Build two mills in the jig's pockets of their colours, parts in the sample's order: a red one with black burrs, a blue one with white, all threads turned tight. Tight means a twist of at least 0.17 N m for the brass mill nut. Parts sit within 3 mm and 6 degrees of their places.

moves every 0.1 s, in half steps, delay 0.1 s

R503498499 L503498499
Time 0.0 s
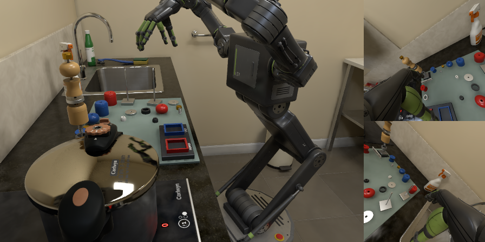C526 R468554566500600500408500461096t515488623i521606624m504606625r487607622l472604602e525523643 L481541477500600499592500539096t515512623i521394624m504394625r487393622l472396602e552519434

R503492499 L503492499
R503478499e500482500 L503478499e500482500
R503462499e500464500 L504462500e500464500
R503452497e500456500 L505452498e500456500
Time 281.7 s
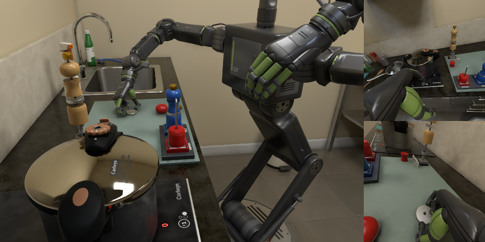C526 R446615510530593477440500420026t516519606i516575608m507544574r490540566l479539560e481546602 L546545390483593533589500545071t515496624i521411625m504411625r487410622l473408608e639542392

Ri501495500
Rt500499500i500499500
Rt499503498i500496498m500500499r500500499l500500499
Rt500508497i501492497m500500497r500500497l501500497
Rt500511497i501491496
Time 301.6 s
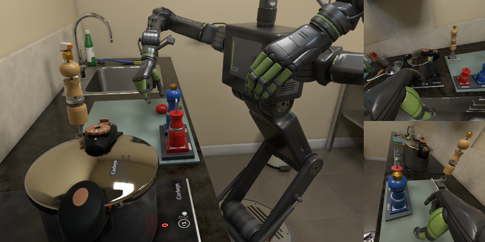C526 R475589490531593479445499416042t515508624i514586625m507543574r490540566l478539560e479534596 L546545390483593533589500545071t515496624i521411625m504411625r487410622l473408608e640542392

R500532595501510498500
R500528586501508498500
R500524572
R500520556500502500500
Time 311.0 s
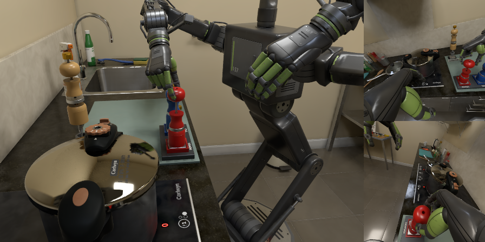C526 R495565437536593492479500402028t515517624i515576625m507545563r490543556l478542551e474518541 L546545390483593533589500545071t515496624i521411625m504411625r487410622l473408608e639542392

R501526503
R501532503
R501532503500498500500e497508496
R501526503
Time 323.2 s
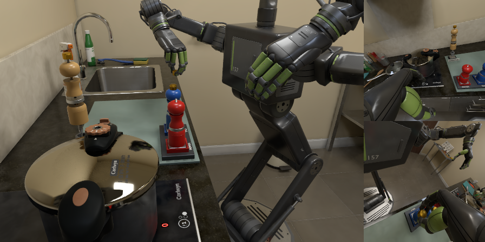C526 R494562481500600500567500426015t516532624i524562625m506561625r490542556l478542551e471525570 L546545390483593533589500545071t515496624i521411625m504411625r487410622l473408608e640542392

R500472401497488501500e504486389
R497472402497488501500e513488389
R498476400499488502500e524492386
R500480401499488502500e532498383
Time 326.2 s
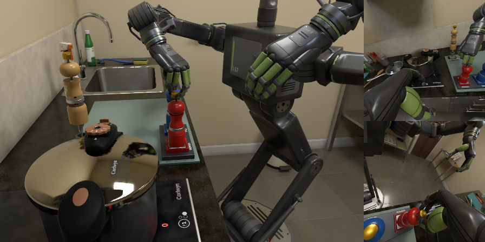C526 R495565437499600499580500440015t515531624i524562625m506561625r490543556l478542551e476527523 L546545390483593533589500545071t515496624i521411625m504411625r487410622l473408608e640542392

R503504504
R501508503
R500510504
R502510505
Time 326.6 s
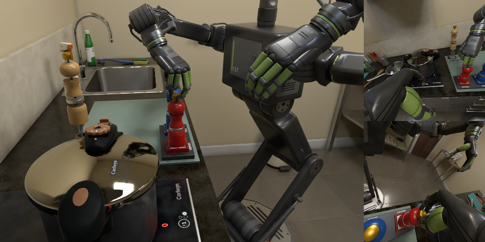C526 R496567437499600499580500440015t515531624i524562625m506561625r490543556l478542551e476528523 L546545390483593533589500545071t515496624i521411625m504411625r487410622l473408608e640542392

R501508503
hold
Rt500514496
Rt501516495i499495498m500491496
Rt501518495i499494498m500490496
R501502503500502500500t501519494
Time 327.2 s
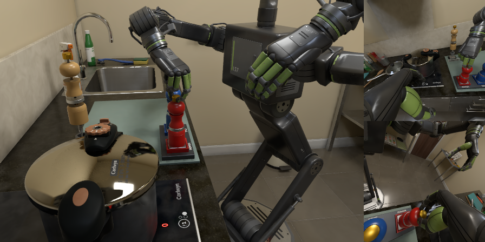C526 R496568437499600499580500440015t515531625i524561625m506561625r490543556l478542551e475529523 L546545390483593533589500545071t515496624i521411625m504411625r487410622l473408608e639542392

R501500503501514498500
R500500504503530499500e499480520
R500500504502560501500
R500502504501588503500e507430551
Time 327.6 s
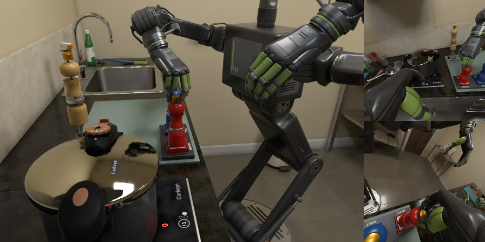C526 R496568437500600500568500427015t515531625i524561625m506561625r490543556l478542551e475527526 L546545390483593533589500545071t515496624i521411625m504411625r487410622l473408608e639542392

R497502505498596504500
R497502505498592504500e551394524
R495500506499590502500
R495500506499588502500e600388482
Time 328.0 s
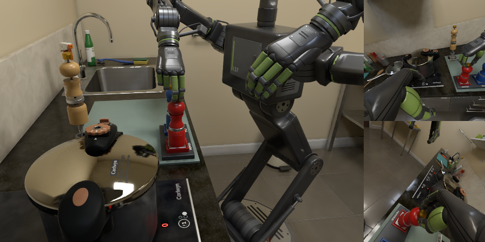C526 R496568437500600500498500400015t515531624i524561625m506561625r490543556l478542551e485503535 L547545390483593533589500545071t515496624i521411625m504411625r487410622l473408608e639542392

R495500506498588504500e621396464
R495498506498590504500e613428453
R497498505498594504500e574470449
R498498504498598504500e537504443
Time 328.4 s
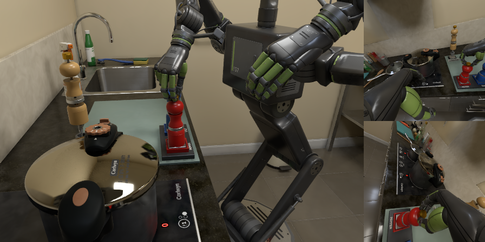C526 R496568437500600500443500418015t515531624i524561625m506561625r490543556l478542551e503488529 L547545390483593533589500545071t515496624i521411625m504411625r487410622l473408608e639542392

R497496501496600503500t502516495i498494498e510528438
R498496499496602503500t502517494i498493497m499489494e497548428
R500496500496602503500e489564422
R504494502496600503500e487576421
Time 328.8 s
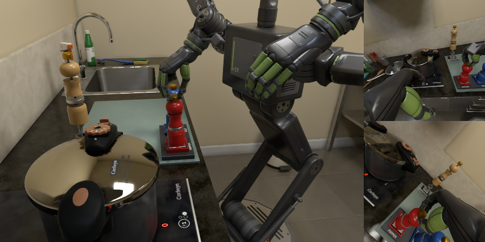C526 R496568437500600500400500490015t516532624i524562625m506561625r490543556l478542551e505497512 L546545390483593533589500545071t515496624i521411625m504411625r487410622l473408608e639542392

R504492502499592502500e491578427
R503492504499554502500e498550456
R501494507
hold
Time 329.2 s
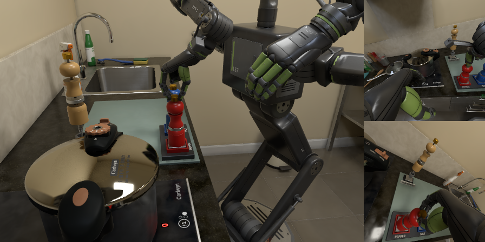C526 R496569437500600500406500533015t516532624i524562625m506561625r490543556l478542551e504507503 L546545390483593533589500545071t515496624i521411625m504411625r487410622l473408608e639542392

R502492505500500500500
R501494503
hold
R501496503502496501500t501512497i499495499m500492497 L498500504t500502500i500497500m500497500r500497500l500498499
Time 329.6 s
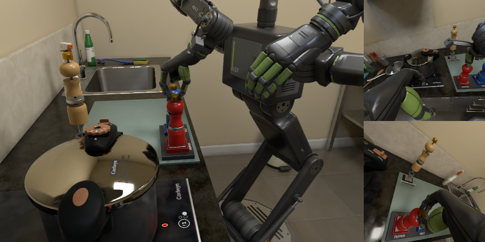C526 R496568437500600500406500533015t516532624i524562625m506561625r490543556l478542551e504507503 L546545390483593533589500545071t515496624i521411625m504411625r487410622l473408608e639542392

R500496504502486501500t500503499i500498500m500498499e488506505 L486512513502500501500
R500494504500468500500t500499500i500501500m500501500e467514516 L472524524505502503500t500502500
R503496504501434498500t500497500i500503500m500503500e434532535 L460530529517504507500
R503498504501408498500t499495500i500505500m500506500e422534554 L457536530525506509500l500501501
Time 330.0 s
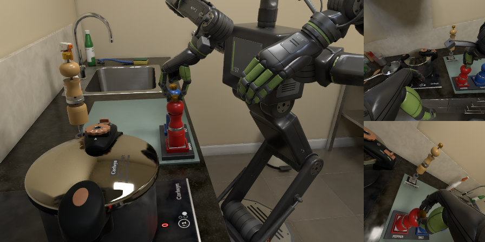C526 R496568437500600501400500506020t517528625i524564625m506563625r490543556l478542551e495511508 L541550394482590539590499544075t515498624i521408625m504408625r487407622l473406607e638543391

R501500503501398498500t498495499i500505500m500507499r500499502l500499501 L458538528530506511500
R502502501502396496500m500505500r500498506l501498505 L460536524532506512500l499500500
R504502502504394497500t498498500r500498504l500498504 L464534522532508512500l500499500
R505502503504394497500t499500500m501500500r500498506l501499506e448538565 L464534522530508511500
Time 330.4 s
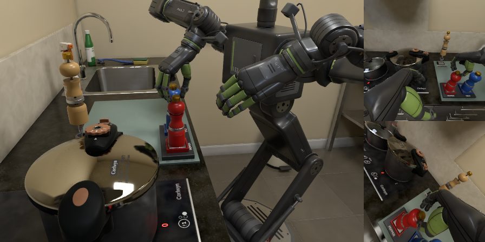C526 R495568437500600500419500441030t515524624i524568625m506569625r490542559l478540554e484515519 L533557400478578558592497539076t515499624i521408625m504408625r487407622l472407608e637543391

R505502503502400496500t500501500r500499505 L465534524530506511500
R505500503502404496500i500501500r500499505l501500504 L465534524528506510500
R504500502502406496500r500500502 L467532521528506510500
R504500502502408496500r500500501 L468532522528506510500
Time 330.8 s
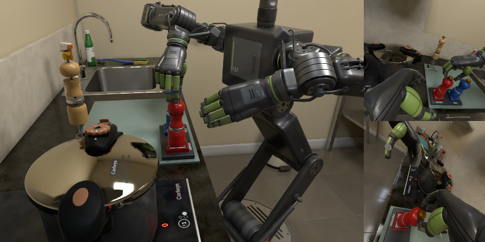C526 R496568438499600501482501402030t515524624i524569625m507569625r490540565l479539559e474525531 L524565405476561576594496533076t515499624i521408625m504408625r487407622l473406607e634545388

R504500502502408496500 L467532524527506509500
R504498502501404498500 L465534524527506509500
R504498502501402498500 L465534524528506510500
R501498503501398498500e525520434 L464536526530506511500
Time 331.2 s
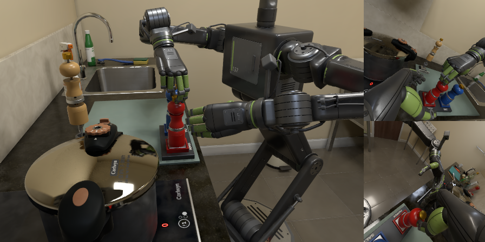C526 R496568437500600501558501419030t515524624i524569625m507569625r490540566l479539560e472540526 L515573411476538589596497527076t515499624i521408625m504408625r487407622l473406607e625551384

R503498504501408498500 L466532525528506510500
R503496504500432500500 L476522519520506508500e465548493
R502496505500448500500e528486456 L483516516515504506500e479550498
R500496504500456500500e528474463 L485516515513502505500e481548501
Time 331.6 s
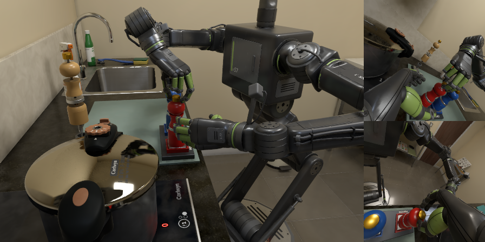C526 R496568437500600500593500462030t515524624i524569625m507569625r490540566l479539560e478540514 L509578415479521596598499522076t515499624i521408625m504408625r487407622l473406607e618561382

R500498504500458500500e532472460 L483514516513502505500e480546503
R500498504500468500500 L475522521512502504500e472558506
L464532526512502504500e460576511
L463532528510502503500e462568512
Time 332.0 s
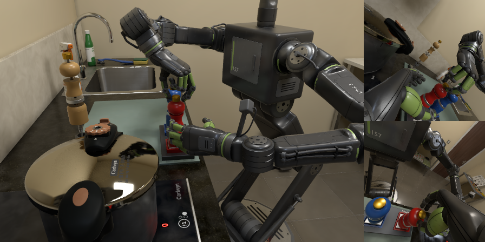C526 R496568437500600500599500484030t515524624i524569625m507569625r490540566l479539560e482536508 L504583419480510597598500520076t515499624i521408625m504408625r487407622l473406607e611574384

L473522522e472544510
L485510515
hold
hold
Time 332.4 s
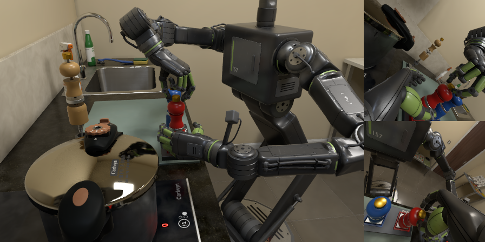C526 R495568437500600500599500483030t515524624i524569625m507569625r490540566l479539560e482536509 L499587422481508598598500519076t515499624i521408625m504408625r487407622l473406607e608580385

hold
hold
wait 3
L503496504
hold
